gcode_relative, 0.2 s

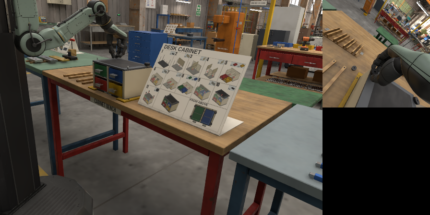R 284 388 1032, 2 4 -100, 45 89 5, 18, tips 19 34 149, 32 71 150, 9 72 149, -13 52 67. Base. Camera 885 -851 1233, -24 91 -34, 96 28 6

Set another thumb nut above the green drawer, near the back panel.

G91 G1 X0.1 Y-0.4 Z0.0 A-0.2 B-0.1 C-8.1 S4.1
M100 (thumb) -2.3 -12.2 3.9
M100 (index) 1.2 7.2 2.5
M100 (middle) 0.5 5.1 2.0
